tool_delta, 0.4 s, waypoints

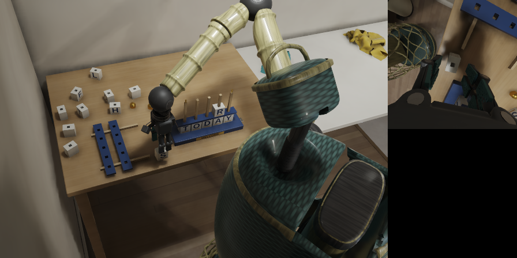R -57 1085 893, 0 100 0, -45 0 89, 56. Base. Camera 1178, 5 75 67, 100 -6 0

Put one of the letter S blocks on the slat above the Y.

R500502541500500500500 B500500500
